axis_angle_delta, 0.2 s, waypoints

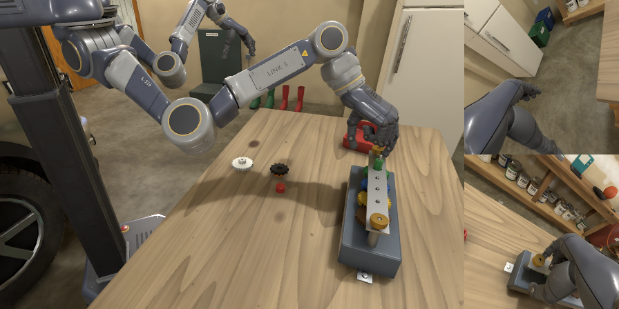R 600 -521 114, 1 -1 -100, 63 -78 1, 30, tips 15 18 124, 14 81 126, 7 44 74, -10 41 66, -22 39 60. L 542 133 186, 0 0 -100, -100 0 0, 96, tips 15 12 123, 21 -106 124, 4 -106 125, -13 -107 122, -28 -104 102. Base. Camera 175 -912 429, 25 81 -53, 95 -32 -5

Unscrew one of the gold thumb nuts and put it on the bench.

right position: 1.0 -0.4 0.2; rotation: 0.11 -0.42 0.90 0.3; gripper: 1.7; thumb: 0.0 0.9 -0.1; index: 0.2 -1.3 -0.2; middle: 0.0 0.0 -0.3; ring: 0.0 0.0 -0.3; little: 0.1 0.0 -0.2
left position: 0.0 0.0 0.0; rotation: -0.79 -0.60 -0.10 0.1
base: 0.0 0.0 0.0
